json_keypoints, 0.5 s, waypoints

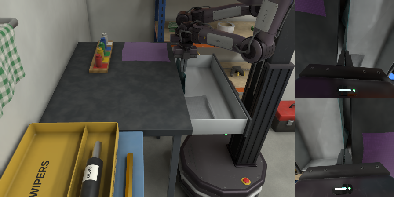R 279 -251 807, 1 0 -100, 100 -1 1, 2. L 279 -101 806, 1 0 -100, -100 0 -1, 2. Base. Camera 514 1005 1422, -4 -81 -58, -100 4 1
{"right": {"points": [277.2, -250.8, 926.7, 267.5, -250.7, 806.6, 289.5, -250.9, 806.9]}, "left": {"points": [278.5, -100.3, 926.2, 268.2, -100.5, 806.1, 290.3, -100.5, 806.2]}, "base": [0.0, 0.0, 0.000]}

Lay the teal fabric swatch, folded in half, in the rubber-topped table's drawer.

{"right": {"points": [181.5, -249.7, 861.3, 193.7, -250.0, 741.5, 213.4, -250.2, 745.2]}, "left": {"points": [183.3, -99.5, 861.2, 194.9, -99.9, 741.4, 215.0, -100.0, 745.1]}}
